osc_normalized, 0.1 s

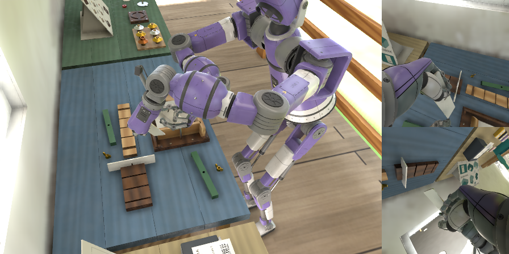R 535 80 227, 95 -28 16, 32 83 -45, 26, tips 15 26 124, 23 67 126, 6 67 125, -10 41 66. L 622 111 236, -15 -53 -84, -79 -45 42, 0, tips 14 -38 123, 23 -48 124, 6 -52 125, -10 -36 63. Base. Camera 749 875 946, -26 -68 -69, -93 37 0

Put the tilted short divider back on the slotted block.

[-0.033, 0.067, -0.055, -0.035, -0.033, 0.039, 0.46, 0.000, 0.000, 0.000, 0.000, 0.000, 0.000, 0.000, 0.000, 0.000, 0.000, 0.000, 0.000, 0.000, -0.001, -0.002, 0.000, 0.000, 0.000, 1.00, 0.000, 0.000, 0.000, 0.000, 0.000, 0.000, 0.000, 0.000, 0.000, 0.000, 0.000, 0.000, 0.000, 0.000, 0.000]
